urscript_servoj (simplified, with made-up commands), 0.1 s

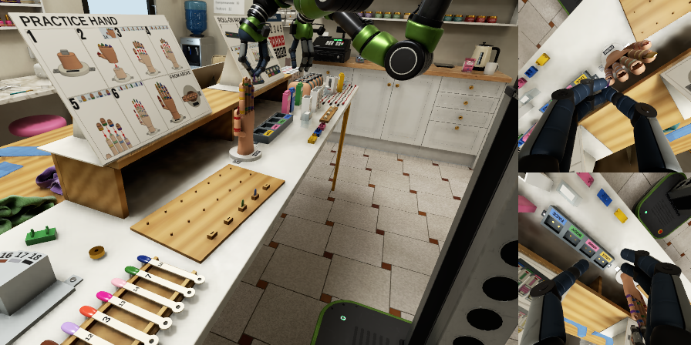R joints 17 5 119 -15 -87 -160, 493 -377 271, 0 0 -100, -75 66 0, 45, tips 0 -31 146, 12 31 147, -12 31 147. L joints -45 49 47 -39 -100 -95, 578 -179 268, -8 4 -100, 67 74 -2, 0, tips 0 4 145, 12 -5 146, -12 -4 146. Torso joints 814. Base. Camera 171 727 433, 34 -82 -46, -92 -40 4
right: servoj([0.2950, 0.0808, 2.0847, -0.2658, -1.5139, -2.7959])
right: rq_move(164)
right: set_thumb([0.000, -0.031, 0.146])
right: set_index([0.012, 0.031, 0.147])
right: set_middle([-0.012, 0.031, 0.147])
left: servoj([-0.7814, 0.8619, 0.8249, -0.6888, -1.7516, -1.6627])
left: rq_move(255)
left: set_thumb([0.000, 0.004, 0.145])
left: set_index([0.012, -0.005, 0.146])
left: set_middle([-0.012, -0.004, 0.146])
set_torso([0.814])
set_base([0.000, 0.000, 0.0000])

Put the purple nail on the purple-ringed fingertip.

right: servoj([0.2966, 0.0810, 2.0843, -0.2645, -1.5134, -2.7969])
right: set_index([0.012, 0.030, 0.147])
right: set_middle([-0.012, 0.030, 0.147])
left: servoj([-0.7813, 0.8589, 0.8145, -0.6864, -1.7384, -1.6522])
left: set_thumb([0.000, -0.002, 0.142])
left: set_index([0.012, 0.000, 0.143])
left: set_middle([-0.012, 0.001, 0.144])
